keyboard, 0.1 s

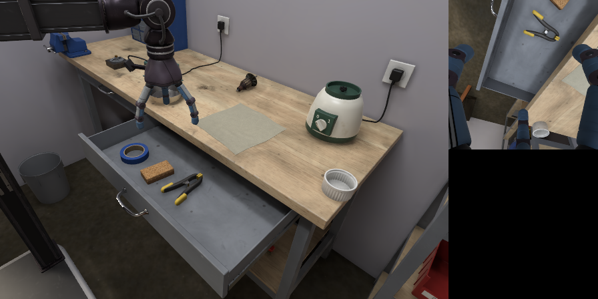R -135 365 622, 0 100 0, 75 0 66, 136, tips 0 -76 147, 66 38 147, -66 38 147. Camera 727, 2 61 79, 100 -3 0

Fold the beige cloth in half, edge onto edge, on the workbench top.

> d19 w12 e8 x17 thumb 0 3 -1 index -3 -1 -1 middle 3 -1 -1
